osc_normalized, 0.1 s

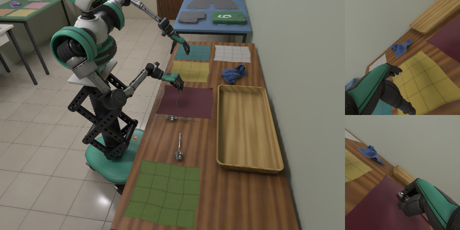R 471 98 839, 47 0 -89, 88 2 47, 0, tips 16 40 123, 20 55 125, 4 55 125, -13 61 122, -28 53 109. L 424 399 922, 0 0 -100, -100 -1 0, 96, tips 15 12 123, 21 -106 124, 4 -106 125, -13 -107 122, -28 -104 102. Base. Camera 669 -1104 1680, -15 73 -66, 98 18 -3

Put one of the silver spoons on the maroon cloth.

[-0.001, 0.004, 0.000, 0.000, 0.000, 0.000, 1.00, 0.007, 0.006, -0.006, 0.000, 0.000, 0.000, 0.000, 0.000, 0.000, 0.000, 0.000, 0.000, 0.000, 0.000, 0.000, 0.000, 0.000, 0.000, 0.000, 0.000, 0.000, -1.00, 0.000, 0.000, 0.000, 0.000, 0.000, 0.000, 0.000, 0.000, 0.000, 0.000, 0.000, 0.000, 0.000, 0.000, 0.000, 0.000, 0.000, 0.000]
